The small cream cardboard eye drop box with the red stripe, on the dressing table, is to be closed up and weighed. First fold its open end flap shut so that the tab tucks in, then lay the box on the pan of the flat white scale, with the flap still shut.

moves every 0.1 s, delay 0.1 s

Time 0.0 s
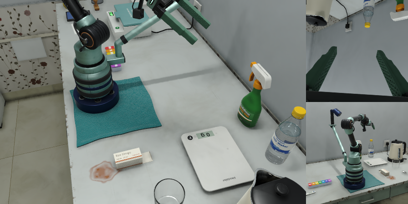C543 R531576398575551458549500587080

hold
R498503498502502500500
R496509495505505500500
R491519490511510499500
R486530485517516499500
R480541480523522499500
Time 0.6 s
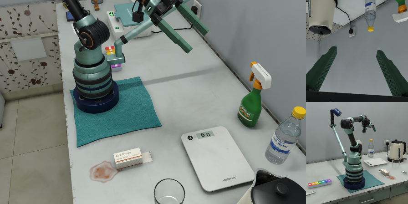C543 R528584394570557456561486578080

R476548477526528498500
R473550476527531497500
R472550477526532497500
R471549479525533497500
R471549480524534497500
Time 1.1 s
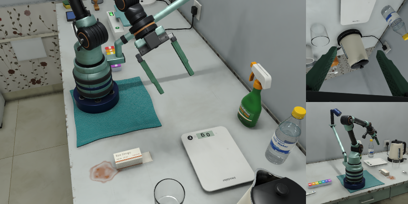C543 R514611383548575455587455519080

R471548482523534498500
R470547484522534499500
R470546486523534501500
R471543488523534503500
R471542490522534505500
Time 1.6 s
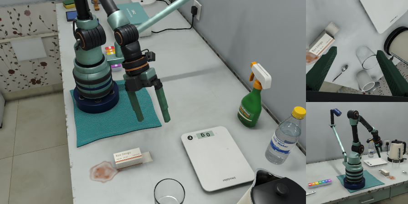C543 R499637375523592469575463445080

R470542491522534506500
R472539493520532507500
R476533495517528507500
R481525496512522506500
R488516497508515504500
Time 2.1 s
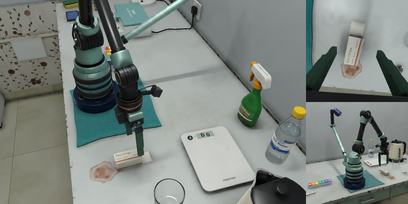C543 R486656372502600497535496406080

R494508499504508502500
R498503500
hold
hold
R501506500500499500494
R501514499500499500484
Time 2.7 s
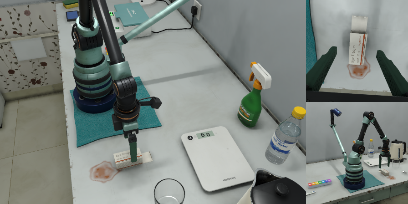C543 R484658372500600500528500404080

R500521499
R500525500499500500478
R500524500
R500520500500500500500
R500513500
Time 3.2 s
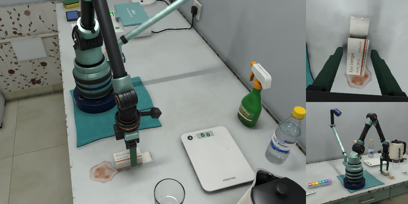C543 R484670372500600500529500404056

R500507500
hold
hold
R500500500500500500481
hold
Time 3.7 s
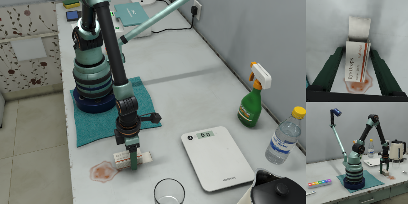C543 R484673372500600500529500404056

hold
hold
R500500500500500500497
R500500500500500500497
hold
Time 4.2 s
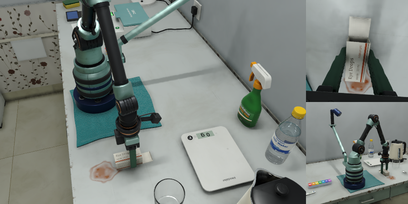C543 R484673372500600500529500404038

hold
R501497500
R503493499
R508486498
R515481497
R524480495500501500500
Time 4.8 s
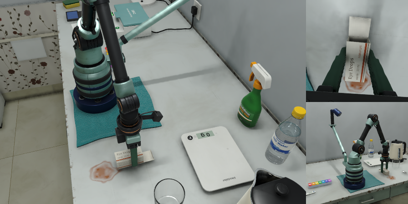C543 R487669371500600500529500404038

R533482494500502500500
R539488495500502500500
R542495497
R542501499500501500500
R537505501500502500500
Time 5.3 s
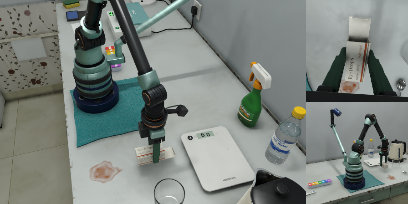C543 R507662369500600500527500404038

R530507502
R523508502
R515506501
R509503500
R505501500
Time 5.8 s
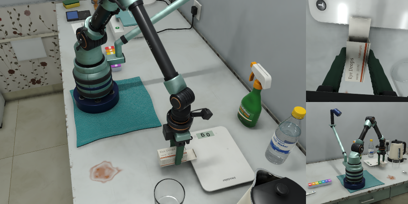C543 R520666369500600500525500403038

hold
R500500500
hold
R500501500
R500503500
R499507499
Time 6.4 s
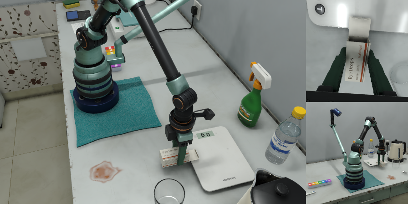C543 R520666369500600500525500403038

R500510499
R501512500
R503511501
R504509501
R505505502
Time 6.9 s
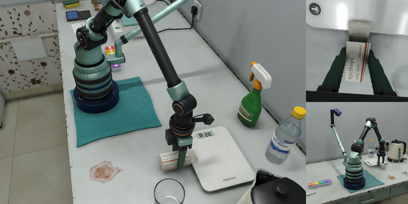C543 R521671369500600500525500403038

R506502502
R505501501
R504500501
hold
R501499500499500499500
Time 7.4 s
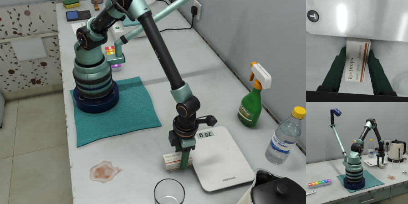C543 R523673370500600500525500403038

R501500500
hold
hold
R499498499500500500500
R498495499
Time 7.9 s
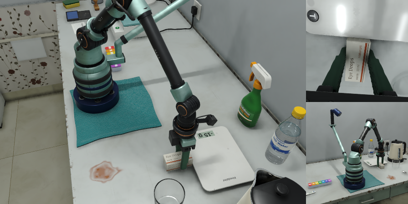C543 R523673370500600500525499403038

R498490499
R501485500501500501500
R510482501
R520482502
R531488501
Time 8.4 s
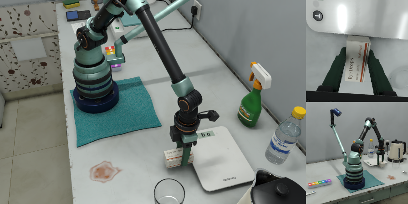C543 R526665370500600500525500403038

R538495498
R542500497
R542502497
R537506498
R530509500
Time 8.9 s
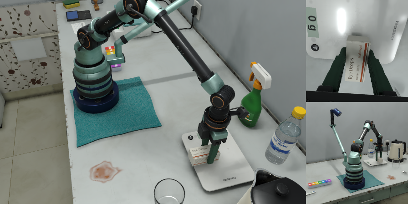C543 R547664369499600501525501403038

R520511502
R511511502
R505508501
R501504500
hold
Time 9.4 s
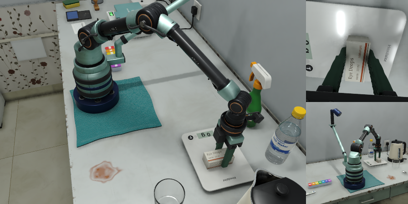C543 R554668369500600500525500403038

hold
R499503500500500500522
hold
hold
hold
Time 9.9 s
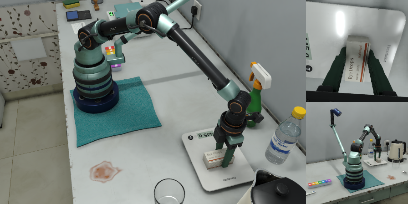C543 R554669369500600500525500403060

hold
hold
R500497500
R500492500
R500485500500500500508
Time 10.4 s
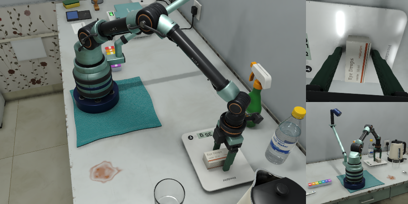C543 R554668369500600500525500403060

R500478500499500499500
R500473500497500496509
R500472500494500492500
R499474501491500487503
R498476501488500483500
